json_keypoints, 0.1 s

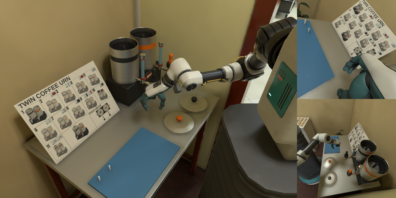R 358 -340 159, 0 -1 -100, 100 -1 0, 47, tips 15 16 124, 23 77 126, 7 78 125, -10 41 66, -22 39 60. Base. Camera 388 414 833, -1 -77 -64, -100 0 1
{"arm": {"points": [357.8, -339.5, 279.3, 324.9, -339.7, 159.2, 391.6, -340.5, 159.4], "thumb": [14.8, 15.9, 124.4], "index": [23.4, 77.2, 125.5], "middle": [6.8, 77.9, 125.0], "ring": [-9.8, 40.6, 65.9], "little": [-21.5, 39.0, 59.8]}, "base": [0.0, 0.0, 0.000]}

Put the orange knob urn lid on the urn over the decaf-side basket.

{"arm": {"points": [357.3, -341.3, 278.5, 324.5, -341.3, 158.4, 391.2, -342.1, 158.7], "thumb": [14.7, 15.8, 124.3], "index": [23.5, 77.9, 125.1], "ring": [-9.8, 40.6, 65.4], "little": [-21.4, 39.1, 59.8]}, "base": [0.1, -11.7, -0.086]}
